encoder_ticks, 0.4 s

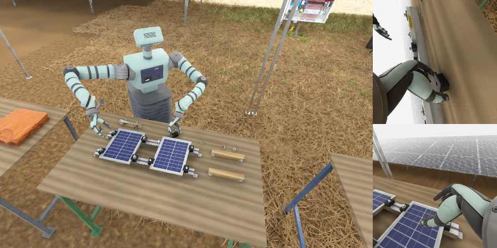R joints 121 119 -119 112 -113 32 -100, 517 -472 190, 49 50 -71, 71 -70 0, 35, tips 13 7 105, 13 71 105, 5 36 62. L joints 80 32 -74 86 -140 37 146, 596 -69 20, 69 -7 -72, 10 100 0, 34, tips 13 -7 105, 13 -71 105, 5 -36 63. Torso joints 204. Base. Camera 1361 -487 966, -60 39 -70, 53 85 3
3422,3400,695,3317,763,2415,908,35,13,7,105,13,71,105,5,36,62,2958,2414,1206,3031,449,2474,3708,34,13,-7,105,13,-71,105,5,-36,63,204,0,0,2048

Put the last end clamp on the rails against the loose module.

3422,3400,695,3317,764,2415,907,35,13,7,105,13,72,105,5,37,62,2956,2416,1207,3031,454,2466,3703,25,13,-13,105,13,-63,105,5,-36,63,204,0,0,2048
